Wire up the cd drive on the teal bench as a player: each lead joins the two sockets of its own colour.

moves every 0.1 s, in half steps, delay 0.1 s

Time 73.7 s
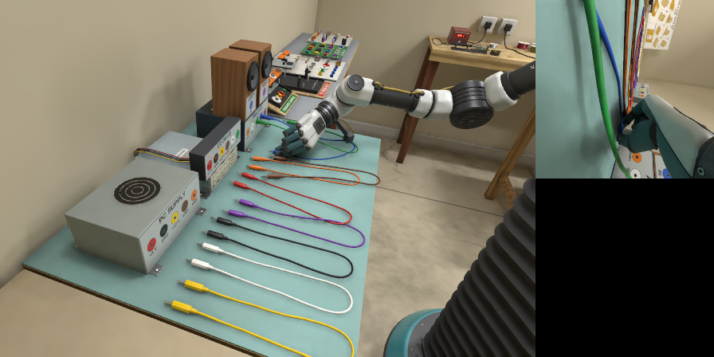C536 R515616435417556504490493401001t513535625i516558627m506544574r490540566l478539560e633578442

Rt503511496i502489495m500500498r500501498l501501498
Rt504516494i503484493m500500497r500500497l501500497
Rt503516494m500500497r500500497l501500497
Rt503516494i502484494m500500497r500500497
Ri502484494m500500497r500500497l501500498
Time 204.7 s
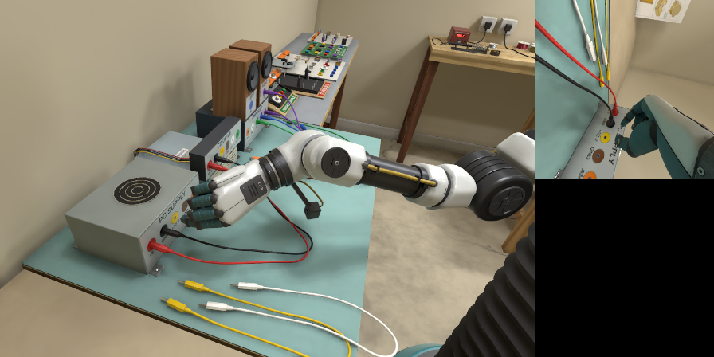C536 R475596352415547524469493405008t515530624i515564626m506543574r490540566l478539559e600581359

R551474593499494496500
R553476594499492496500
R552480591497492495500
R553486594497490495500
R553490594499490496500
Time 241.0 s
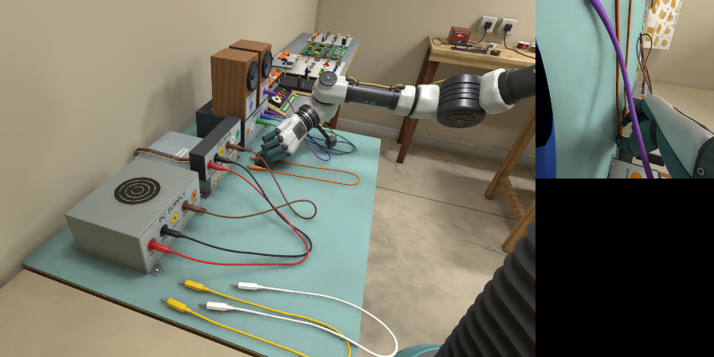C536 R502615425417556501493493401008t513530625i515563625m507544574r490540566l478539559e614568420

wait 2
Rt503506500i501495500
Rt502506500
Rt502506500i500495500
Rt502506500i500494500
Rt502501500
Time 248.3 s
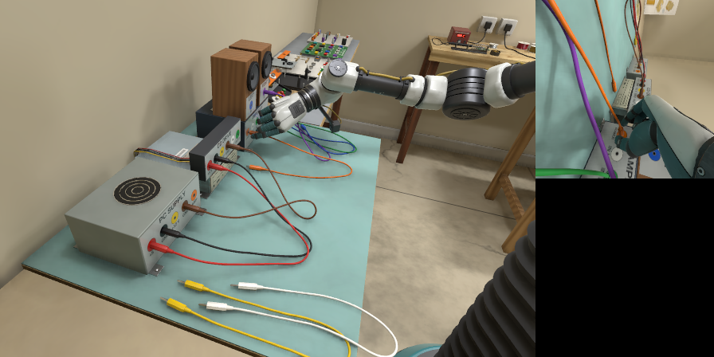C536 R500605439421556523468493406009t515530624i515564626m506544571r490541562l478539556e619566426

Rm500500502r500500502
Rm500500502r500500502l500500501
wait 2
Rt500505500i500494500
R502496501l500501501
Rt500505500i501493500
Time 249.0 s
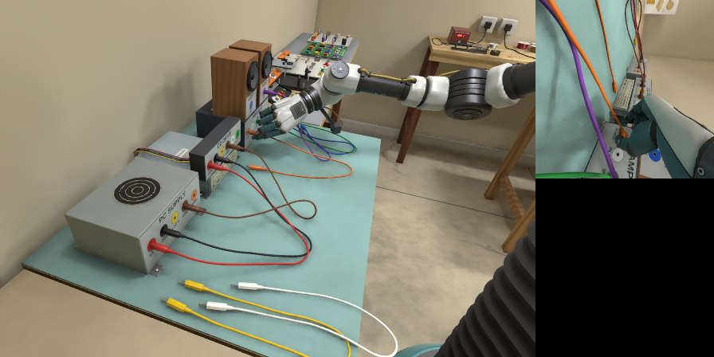C536 R500605438420556523468493406007t515531624i515563626m506544574r490541566l479538559e620566426

Rt500505500i501493500
Rt500504499i501493498
Rt501516494i503482492m500500498r500500498l501500498
R496494499t503527488i505473486m500500497r500500497
R494492500t504530485i506471484m500500497r500500497l501500497
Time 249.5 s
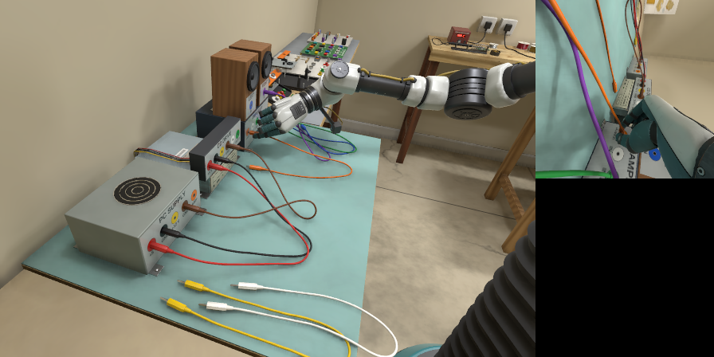C536 R500605439420556523468493406000t515535625i516556626m506544574r490541565l479539559e620566426

R490490499t504531486i506470485m500500497r500500497
R487490500t504530486m500500497r500500497l501500497
R487490500m500500497r500500497
R489492501i506470484m500500497r500500497l500500498
R491492501t502529487m500500497r500501497l500500498
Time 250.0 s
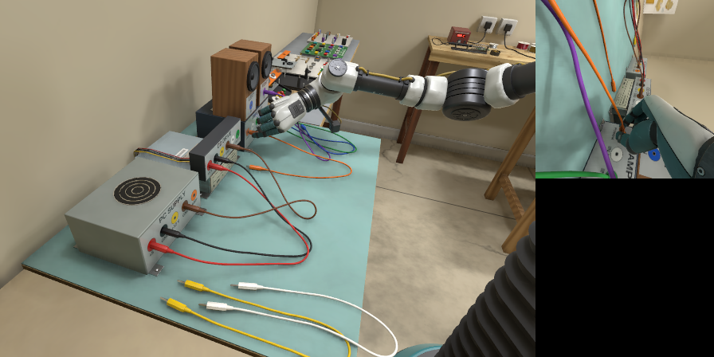C536 R499605438421557523468493406000t517537624i516556626m506544569r490540560l479539555e618566425

R492490506
R493492508m500500497r500501498l500501498
R493496508
R492498506
R489498503m500501498r499501499l500501499
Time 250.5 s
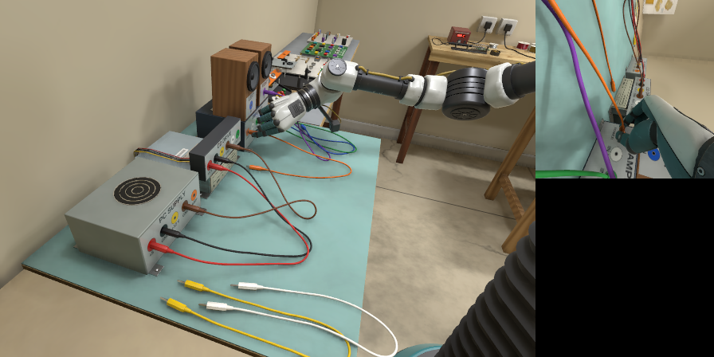C536 R499605439421557522468493406000t517537624i516556626m507544564r490541557l479540552e618566425

hold
R491492503
R491490503
hold
hold
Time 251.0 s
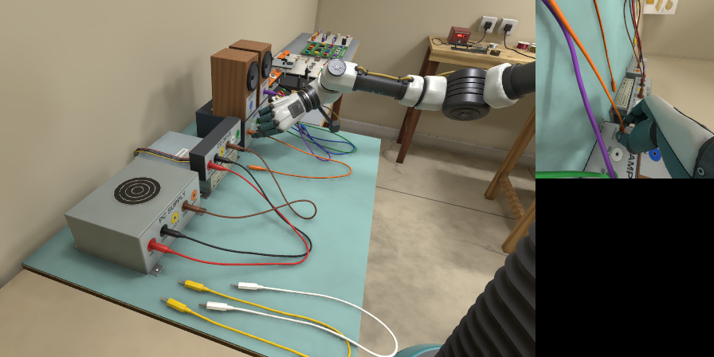C536 R499605439421557522468493406000t517537624i516556626m507545562r490542556l478541551e618566425

hold
R488492504t501530485i507468482r500501499
hold
R487492502
R485492499
R487490502
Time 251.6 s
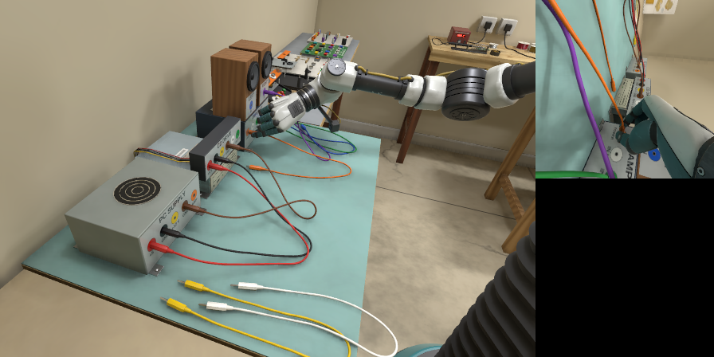C536 R499605438421557522468493405000t517537624i516556626m507545562r490543556l478541551e617566425

R489488507
R491490509
R492494510
R491496508
R489498503
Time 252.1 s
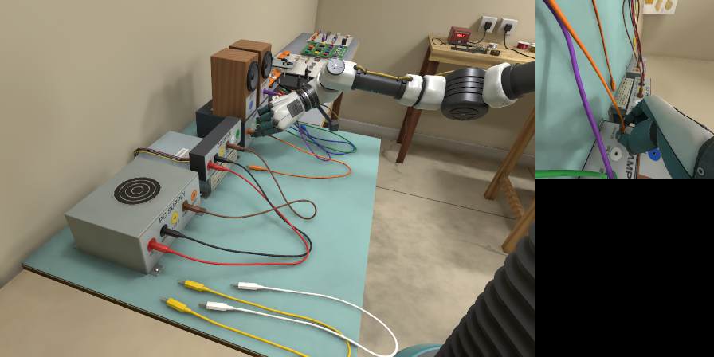C536 R499604439421557522468493405000t517537623i516556626m507545562r490543556l478541551e617566425

R488496498t500531486i507467482
R491490497
R492486499
R492484504
R494488506
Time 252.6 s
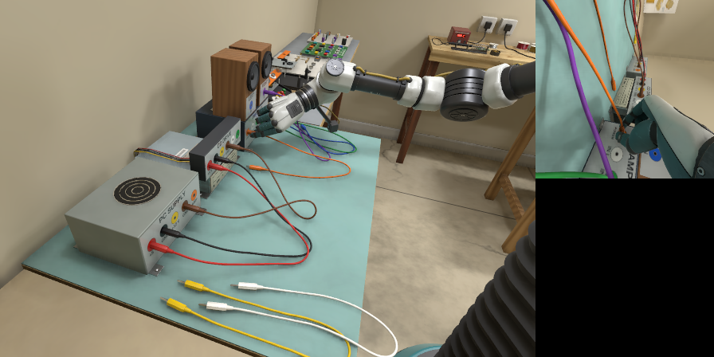C536 R498605439421557523468493406000t517536624i516556626m507545562r490543556l478541551e617566424

R493492508
R494494506
R491496501
R491494501
R491490501
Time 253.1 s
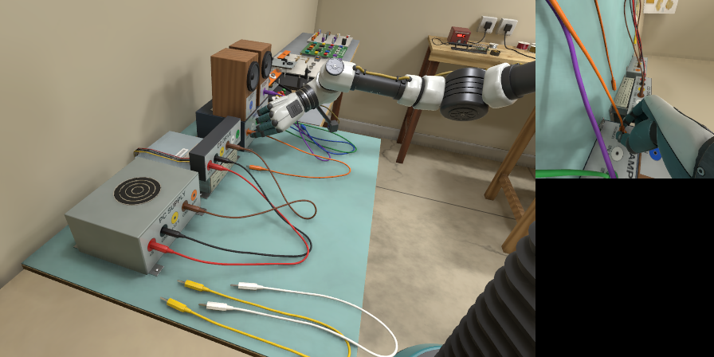C536 R498605439421557522468493405000t516537624i516556626m507545562r490543556l478541551e616566424

hold
hold
R496492501t500524490i505474487
R502492501t500508498i502491497
R509484499t500499500i500501500
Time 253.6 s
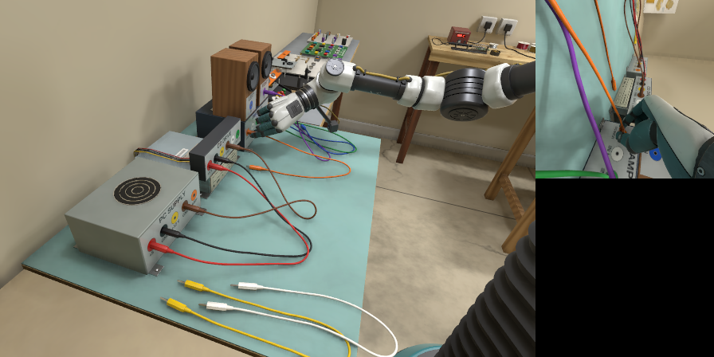C536 R498605439421557523468493406000t516537624i516556626m507545562r490543556l478541551e617566425

R515472494501500503500t500497500i499503500
R521458480501496503500t500495499i499504499
R523454463500490500500t499495500i499506499m500499505r500498504l500499502
R513458441500484500500t499497500i499504500m500499504r500499503l501498505
R500464424500480500500m500499507r500498506l500499504
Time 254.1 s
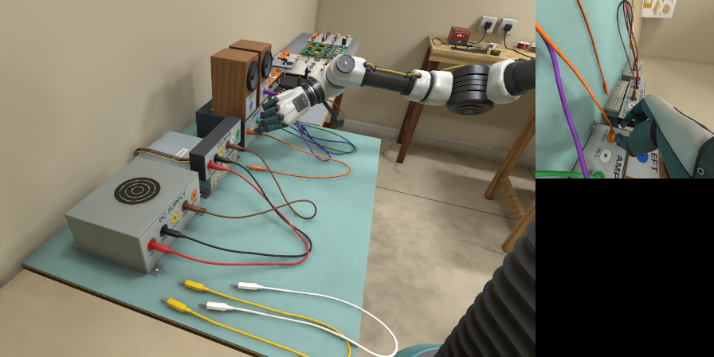C536 R502599436420556521471493405007t516531624i516561625m507545564r490542556l478541552e623564429

R493472420500482500500r500499504
R490474427500488500500m500500504l500500502
R494480443m499501503r500500502
R499484460m500500502r500500502l501500502
R501490477m500500502r500500502
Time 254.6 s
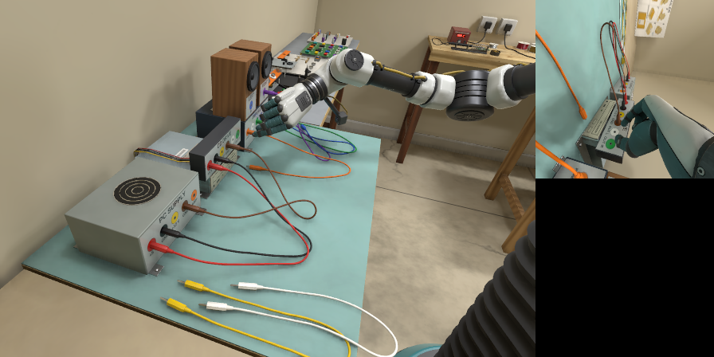C536 R500592417418556511483493402008t515530624i515564626m506544571r490540563l478540557e621567426

R501494490m500500502r500500502l500500502
Rr500500502
hold
Rl501499501
hold
R503498499
R503508499
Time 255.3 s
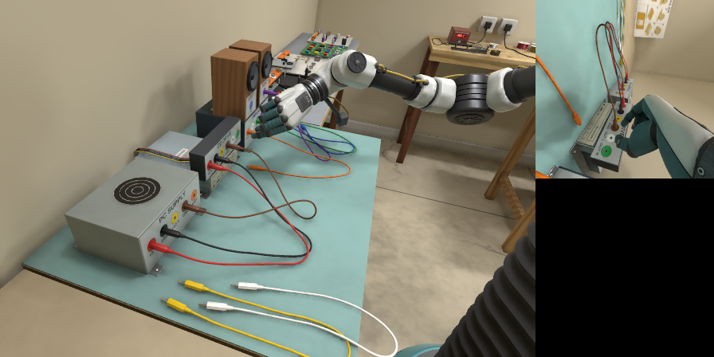C536 R500591415418556511483493402008t515530624i515564626m506544574r490540566l479539560e621569425

R503520497
R503536497500502500500
R501550498
R501562498500504500500
R501568496
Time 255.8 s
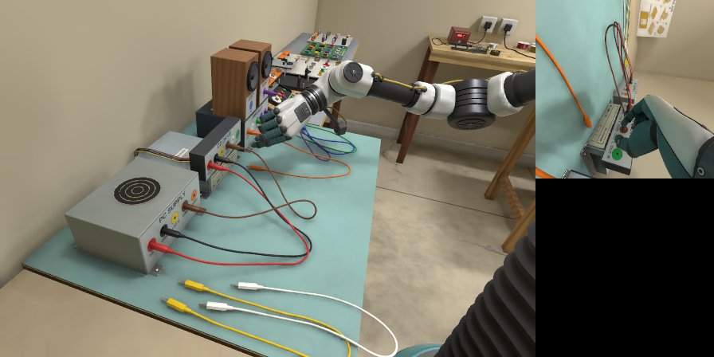C536 R500599415418556511482493402008t515530624i515564626m506544574r490540566l479539560e621571422

R503562497
R503550499
R503534499
R503522499
R503508497
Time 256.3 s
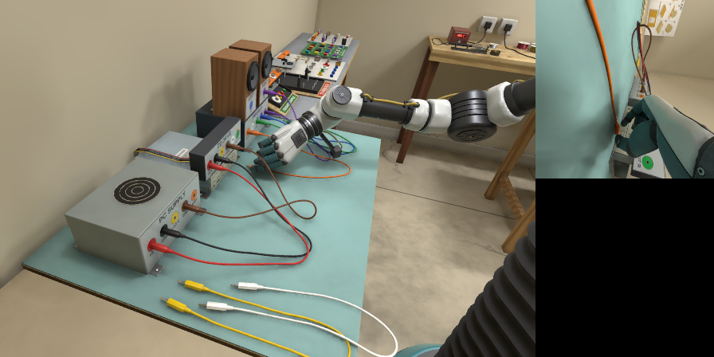C536 R500614415418556512480493402008t515530624i515564626m506544574r490540566l479539560e620576417

hold
hold
Rt503500501
Rt503503501i501494500
Rt502504501
R501500498t502505500i501494500
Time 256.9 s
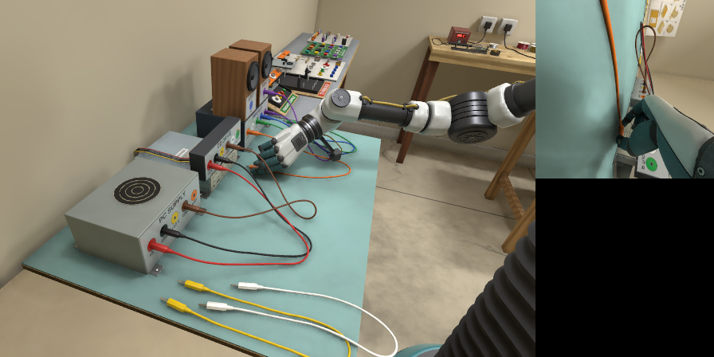C536 R500616414418556513480493402006t513531625i516561626m506544574r490540566l479539560e620576416

Rt502507500i500494500
Rt502507500i501494500
Rt503505498i501495498
Rt503511496i502490495m500500498r500500498l500501498
Rt504516494i503484493m500500497r500500497l501500497
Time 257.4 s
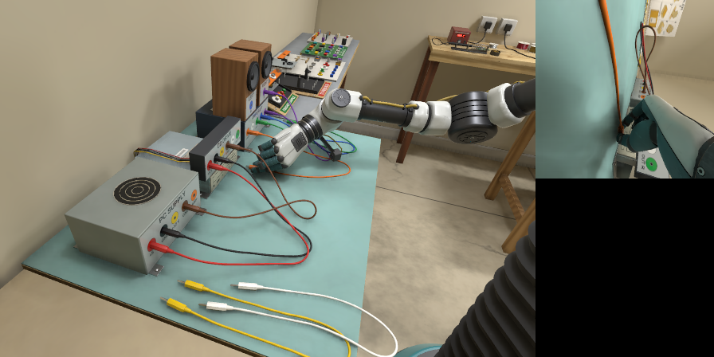C536 R500616414418555512480493402001t513535625i516557626m506544574r490540566l479539560e620576416

Rt503516494i503483493m500500497r500500497l501500497
Rm500500497r500500497l501500497
Rm500500497r500500497
Rt503515495m500500497r500500497l500500498
Rm500500497r500500497l500500498
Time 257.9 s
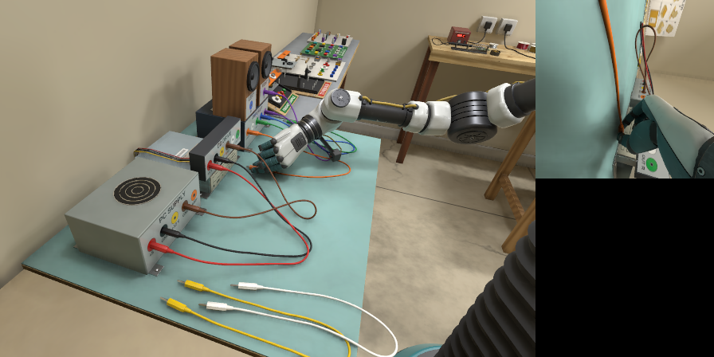C536 R500616414418555512481493402000t513536624i516557626m506544569r490540561l479539555e620576416

hold
R502496501m500500497r500501497l500501498
R502482501
R503464499m500500497l500501498
R503434497t502511497i502488496r499501499l500501499
R504414493t502507498i502492497m500501498
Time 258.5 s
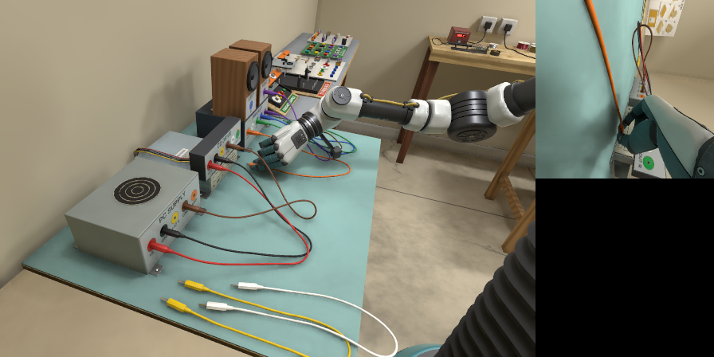C536 R500613415418556512480493402000t513536624i516556625m506544565r490541557l479540552e620575417

R504404480500502500500r500502500l500501500
R505412460500504500500m500500501
R507438429500504500500t501508498i500492498
R507464401499506502500
R509488389499508502500i501491497
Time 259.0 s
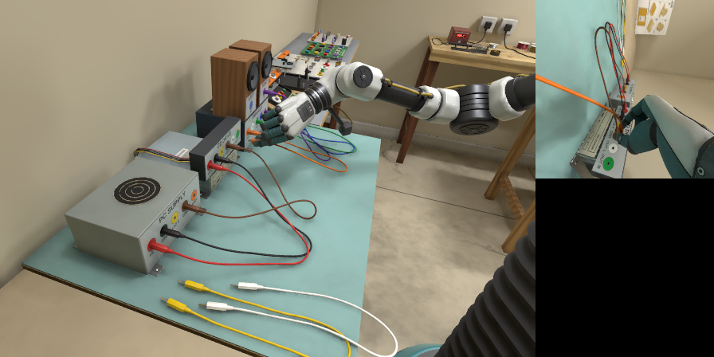C536 R501593407418556514478493403001t514535624i517557626m507545564r490543557l478542551e623574420

R511496384500508500500i501492497
R511502384500508500500
R511506386502506501500
R509518398502506501500
R505526415500506500500
